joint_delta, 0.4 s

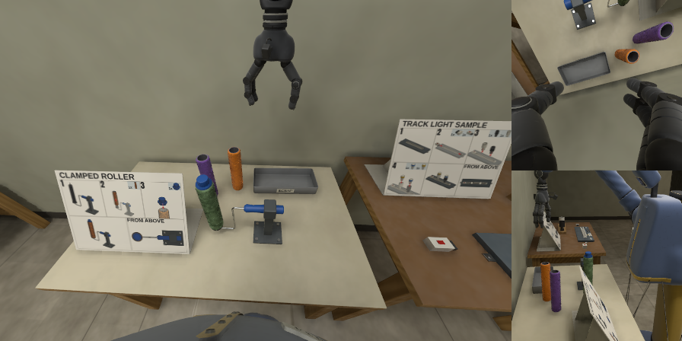R joints 140 12 -116 99 -69 45 97, 690 49 1171, 0 -1 -100, 22 98 -1, 109, tips 0 -70 177, 15 61 178, -15 61 178. Torso joints 567. Camera 137 10 1387, 71 11 -69, 16 -99 0

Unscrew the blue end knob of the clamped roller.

R480494585577507473714470t500514500i500481500m500481500
